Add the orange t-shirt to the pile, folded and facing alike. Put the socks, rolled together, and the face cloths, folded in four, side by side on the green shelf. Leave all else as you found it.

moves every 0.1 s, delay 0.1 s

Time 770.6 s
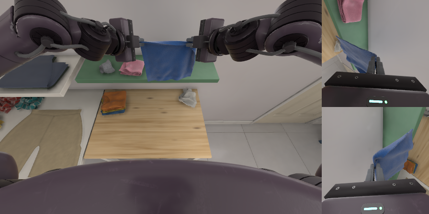C558 R528565363462546580500587450005e622541276 L484566363539546580500414550003e387549286 E500558

hold
hold
hold
hold
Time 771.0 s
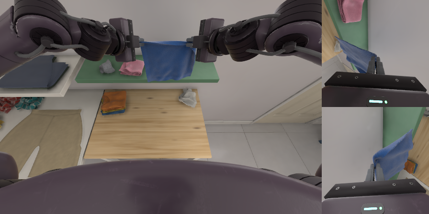C558 R528565363462546580500587450005e622541276 L484566363539546580500414550003e387549286 E500558

hold
hold
hold
R500503497499500501500 L499499497
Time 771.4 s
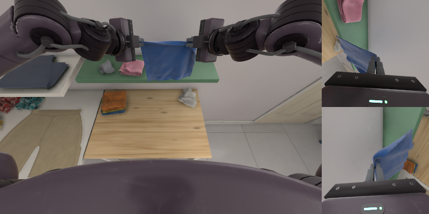C558 R528565363462546580500587450005e622541276 L484566363539546580500414550003e387549286 E500558

R500508496497499504500 L499500496
R500510495495497505500 L500500495
R500512494495496506500 L500500494
R499513494494497507500 L500500494
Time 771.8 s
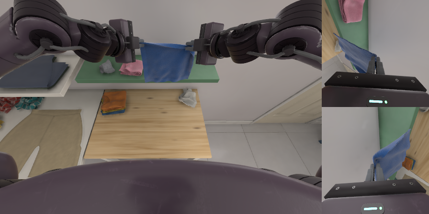C558 R528569362457548576497584445005e624543274 L484566362539546580500414550003e387549286 E500558

R498515494493497508500 L500500494
R497515494493496508500 L499500494
R497516494492495509500 L499501494
R496517494491495509500 L499501494
